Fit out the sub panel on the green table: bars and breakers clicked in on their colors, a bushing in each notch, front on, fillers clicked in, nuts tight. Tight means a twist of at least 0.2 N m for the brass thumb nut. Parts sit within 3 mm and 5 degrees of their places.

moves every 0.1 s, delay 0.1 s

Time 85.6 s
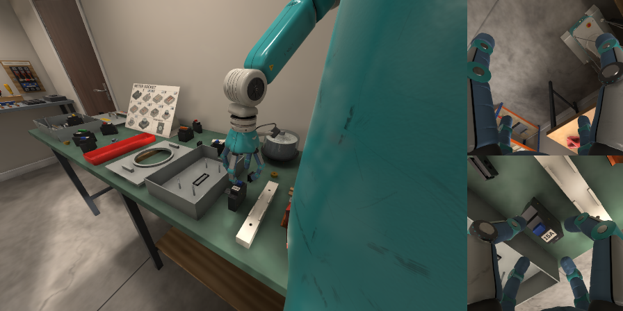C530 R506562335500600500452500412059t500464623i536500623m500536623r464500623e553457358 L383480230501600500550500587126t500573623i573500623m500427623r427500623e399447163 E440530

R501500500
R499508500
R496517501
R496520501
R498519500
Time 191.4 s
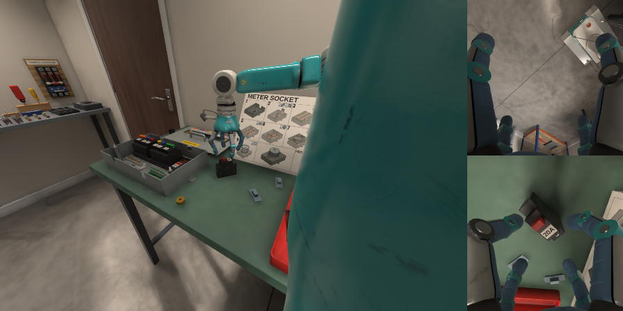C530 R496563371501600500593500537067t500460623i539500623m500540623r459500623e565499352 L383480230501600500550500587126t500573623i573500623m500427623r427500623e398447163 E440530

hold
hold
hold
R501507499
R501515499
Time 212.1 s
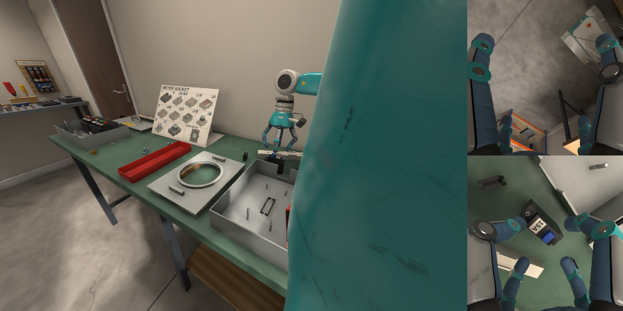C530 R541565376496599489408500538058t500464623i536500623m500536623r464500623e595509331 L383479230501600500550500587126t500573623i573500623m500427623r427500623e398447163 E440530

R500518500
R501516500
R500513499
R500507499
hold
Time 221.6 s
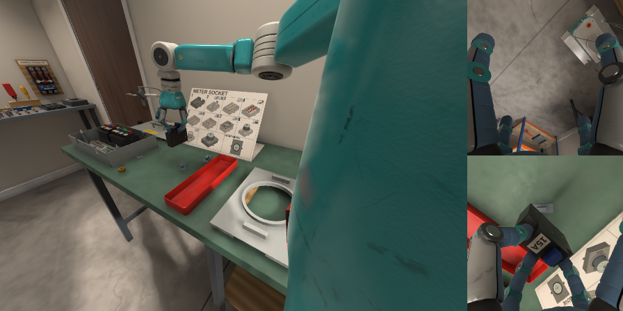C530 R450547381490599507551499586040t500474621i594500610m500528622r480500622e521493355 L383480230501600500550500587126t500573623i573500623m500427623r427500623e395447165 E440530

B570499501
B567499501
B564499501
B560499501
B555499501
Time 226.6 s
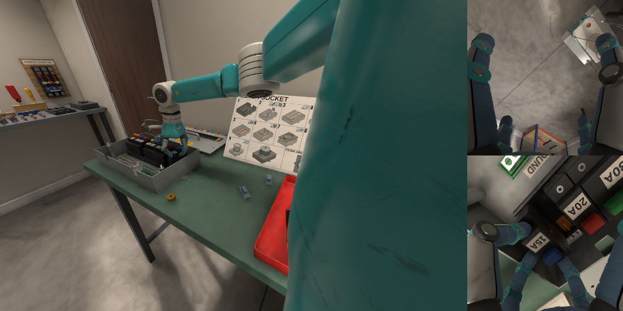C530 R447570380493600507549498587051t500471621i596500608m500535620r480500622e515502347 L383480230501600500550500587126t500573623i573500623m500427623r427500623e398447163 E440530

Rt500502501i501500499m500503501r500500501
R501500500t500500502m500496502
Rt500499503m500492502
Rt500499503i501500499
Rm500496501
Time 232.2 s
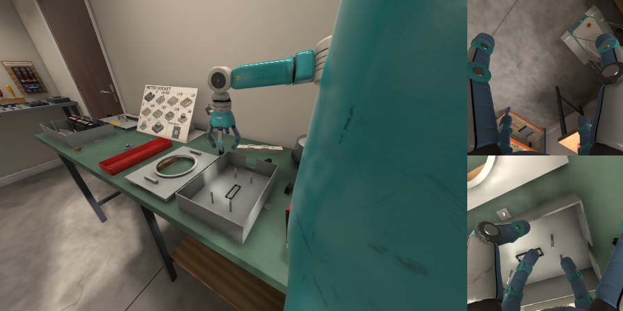C530 R492561374500600500599500487054t500469623i598500607m500537623r480500623e563496353 L383480230501600500550500587126t500573623i573500623m500427623r427500623e400447162 E440530

B464500499
B470500499
B476500499
B482500499
B488500499
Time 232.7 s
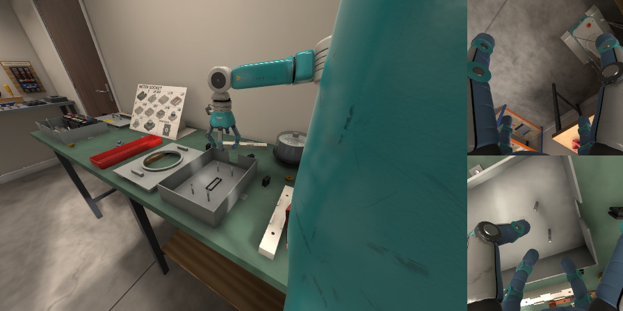C530 R492561374500600500599500487054t500469623i598500607m500537623r480500623e561496354 L383480230501600500550500587126t500573623i573500623m500427623r427500623e399447163 E440530

B494500499
hold
hold
hold
hold
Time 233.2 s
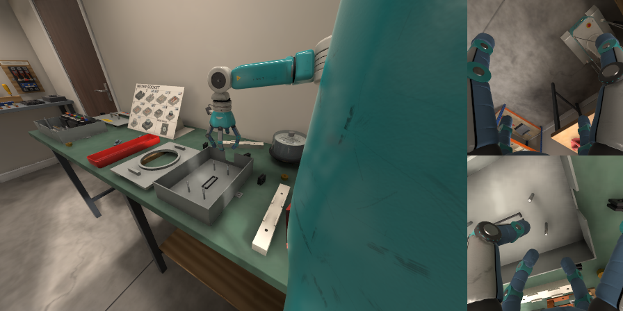C530 R492561374500600500599500487054t500469623i598500607m500537623r480500623e561496354 L383480230501600500550500587126t500573623i573500623m500427623r427500623e399447163 E440530

R511498509t500502500i492500507m500499501r495500500
R521499520t500505500i465500517m500491501
R530499529i464500516m500489501
R535498534t500504500m500489500
R537498535i482500503
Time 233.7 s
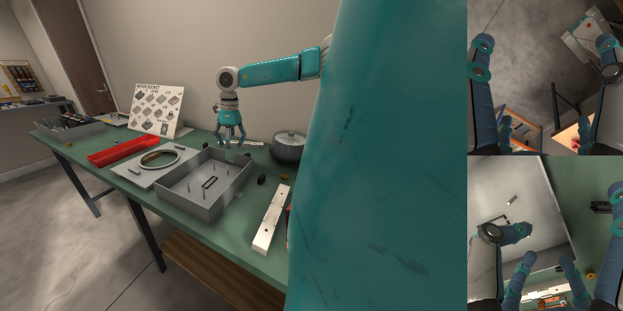C530 R500561381500600500599500487045t500473623i574500621m500531624r476500623e565493354 L383480230501600500550500587126t500573623i573500623m500427623r427500623e399447163 E440530

R536501534i487500500
R528515527i488500500
R519529519i488500500
R510532508i488500500
R503524502i488500500
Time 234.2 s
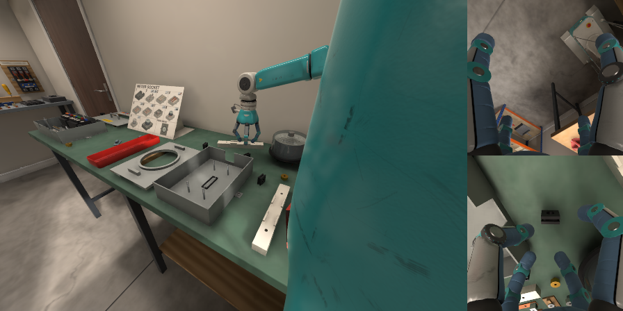C530 R516569397500600500599500487037t500475623i550500623m500525623r475500624e568494352 L383480230501600500550500587126t500573623i573500623m500427623r427500623e398447163 E440530

R500512500i488500500
Ri488500500
Ri488500500
Ri488500500
R501500499t500504499i496500499m500494498r506500498
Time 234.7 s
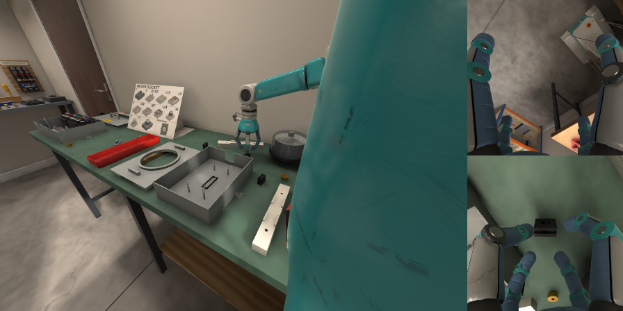C530 R516574398500600500599500487037t500475623i533500623m500525623r475500624e567497352 L383480230501600500550500587126t500573623i573500623m500427623r427500623e398447163 E440530

R501509499t500501500i498500500m500500499r499500500
R501519500i496500500m500501500r499500500
R501522500t500498501
R500518500
R500510500t500499500
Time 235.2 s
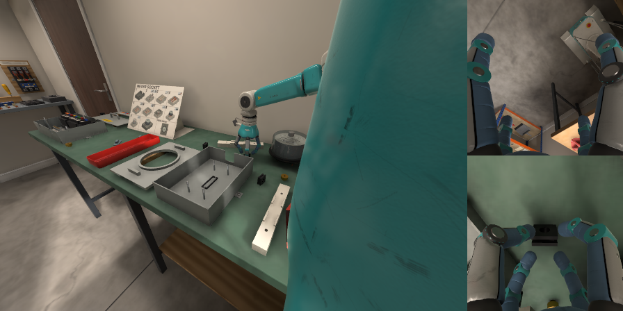C530 R517582398500600500599500487035t500476623i526500623m500524623r476500623e564502351 L383480230501600500550500587126t500573623i573500623m500427623r427500623e398447163 E440530

hold
R501499499
hold
Rt500504500i496500500m500496500r504500500
Rt500505500i495500500m500495500r505500500
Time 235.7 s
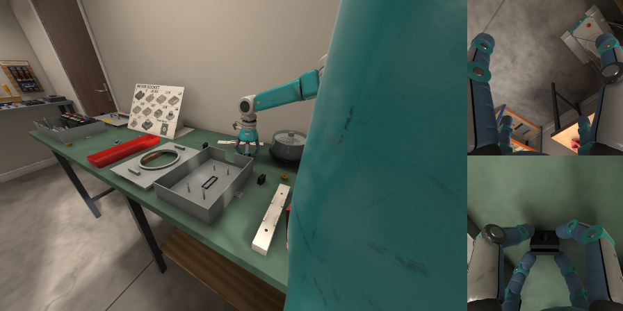C530 R516584398500600500599500487036t500475623i525500623m500525623r475500623e564502351 L383480230501600500550500587126t500573623i573500623m500427623r427500623e398447163 E440530

Rt500505500i495500500r505500500
Rt500505500i495500500m500495500r505500500
Rt500505500i495500500m500495500r505500500
Rt500505500i495500500m500495500r505500500
Rt500503500i495500500m500495500r506500500
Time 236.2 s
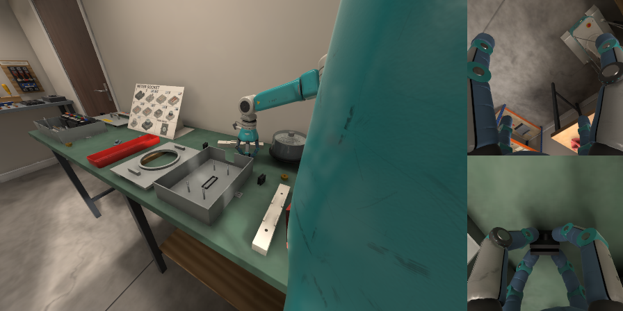C530 R517584398500600500599500487024t500482623i519500623m500519623r481500623e564502351 L383480230501600500550500587126t500573623i573500623m500427623r427500623e398447163 E440530

Rt500508496i488500494m500488494r512500494
Rt500524484i467500475m500467475r534500474
Rt500535468i456500451m500456451r545500450
R500497500t500537464i455500445m500455445r545500444
R500485500t500535466
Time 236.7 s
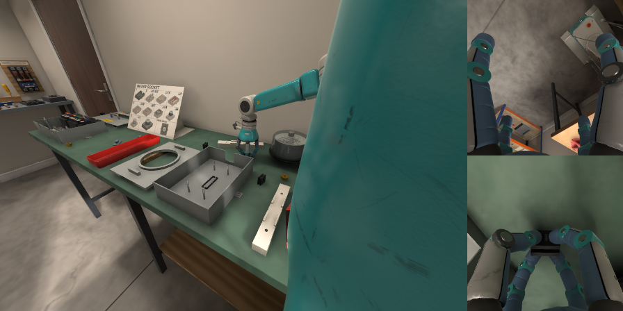C530 R517584398500600500599500487016t500486621i515500622m500515622r485500622e564502351 L383480230501600500550500587126t500573623i573500623m500427623r427500623e398447163 E440530

R501470500t500534468
R501457499
R497451498500502500500
R485453496500510500500e501482505
R472461494499520500500
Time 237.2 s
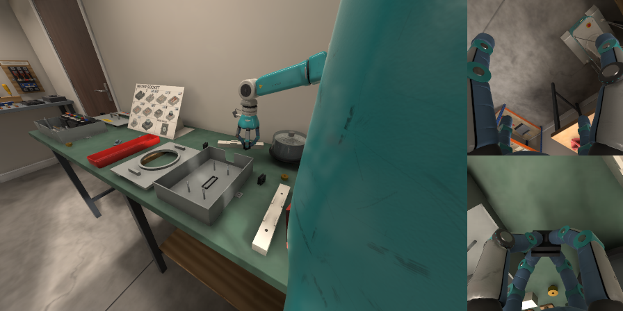C530 R515565397500600501599500484015t500487621i515500622m500516622r485500622e568491353 L383480230501600500550500587126t500573623i573500623m500427623r427500623e398447163 E440530

R460476491499530500500
R452490489500536500500
R449497488500538500500
R449498488499539500500
R450498488499538500500
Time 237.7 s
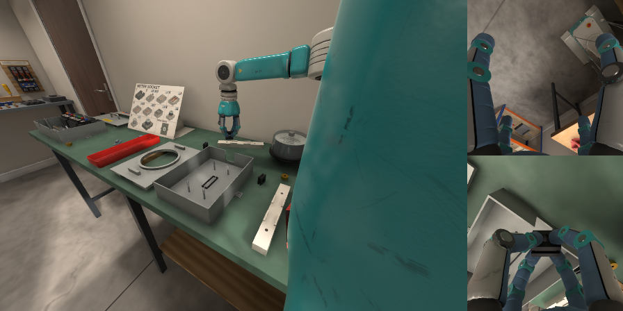C530 R491557392500600500573500431015t500487621i515500622m500516622r485500622e551496355 L383480230501600500550500587126t500573623i573500623m500427623r427500623e398447163 E440530

R451498489500536500500
R461499491500529500500
R474499493500521500500
R488499496500511500500
Rt500533469m500455444
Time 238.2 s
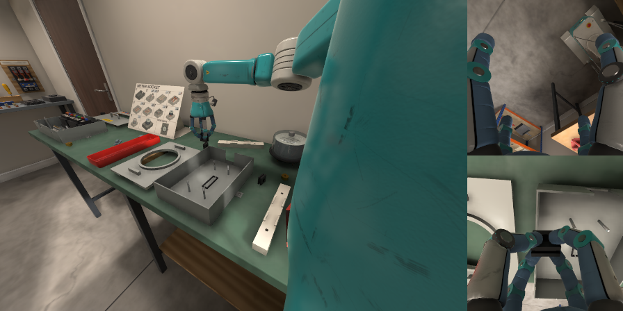C530 R471557388501600500528500404015t500487621i515500622m500516622r485500622e534499354 L383480230501600500550500587126t500573623i573500623m500427623r427500623e399447163 E440530

hold
hold
R501498500
hold
R500498500
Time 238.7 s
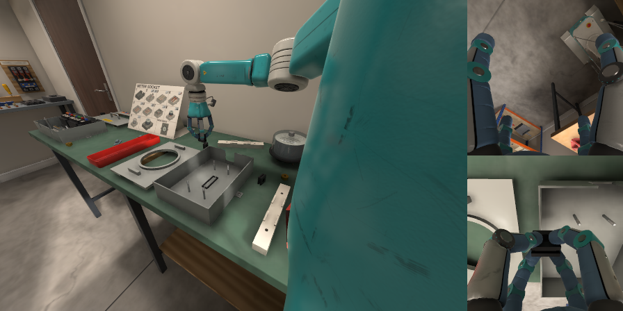C530 R471557388501600500528500404015t500487621i515500622m500516622r485500622e534499354 L383480230501600500550500587126t500573623i573500623m500427623r427500623e399447163 E440530

B504500499
B510500499
B516500499
R499500500 B521500500
Rt500533470i456501445r544501443 B526500500
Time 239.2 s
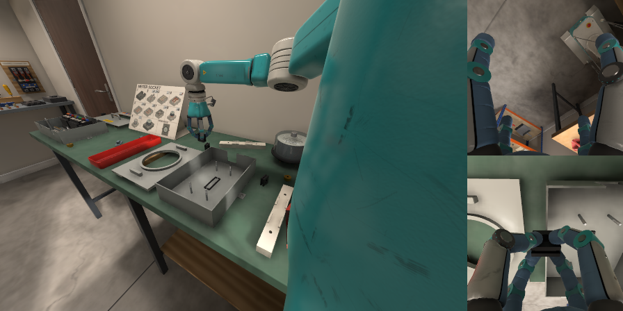C530 R470557388500600500528500404015t500487621i515500622m500516622r485500622e533499354 L383479230501600500550500587126t500573623i573500623m500427623r427500623e397447164 E440530

B531500500
B535500500
B540500500
B546500500
B550500500
